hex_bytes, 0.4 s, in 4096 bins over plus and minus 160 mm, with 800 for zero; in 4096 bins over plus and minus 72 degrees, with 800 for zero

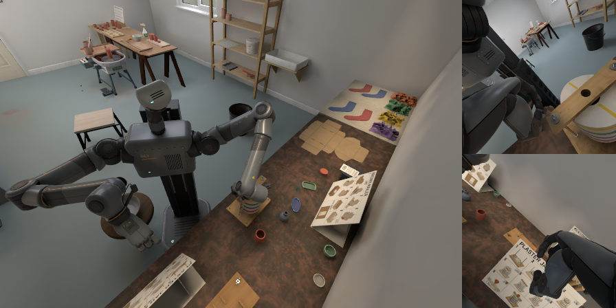R -269 721 257, 0 100 1, 81 0 -58, 14, tips 17 25 107, 26 67 109, 6 44 75, -13 40 67. L 81 880 548, -2 100 8, 64 7 -76, 0, tips 17 -37 107, 24 -52 109, 6 -44 66, -13 -41 59. Base. Camera 1859, 3 72 69, 100 -4 0

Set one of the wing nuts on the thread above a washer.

800800800800800800D998008008008008008008008008008008008007EC8098FA800800800FE8800800800800800800800800800800800800800800800
